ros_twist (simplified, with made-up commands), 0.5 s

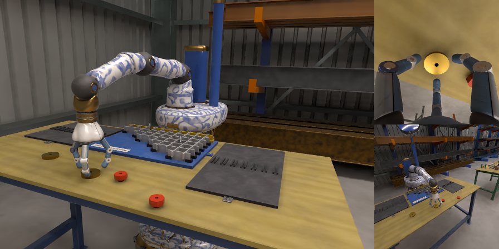R 711 -21 878, -1 0 -100, 1 100 0, 70, tips 0 -43 147, 37 22 146, -37 22 146. Base. Camera 1304 543 1207, -90 -36 -23, -38 93 3

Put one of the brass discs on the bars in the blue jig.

twist: {linear: {x: 0.000, y: 0.000, z: -0.027}, angular: {x: 0.00, y: 0.00, z: 0.00}}
gripper: {position: 0.070}
thumb: {thumb_x: 0.000, thumb_y: 0.000, thumb_z: 0.000}
index: {index_x: 0.000, index_y: 0.000, index_z: 0.000}
middle: {middle_x: 0.000, middle_y: 0.000, middle_z: 0.000}
cmd_vel: {linear: {x: 0.000, y: 0.000}, angular: {z: 0.000}}
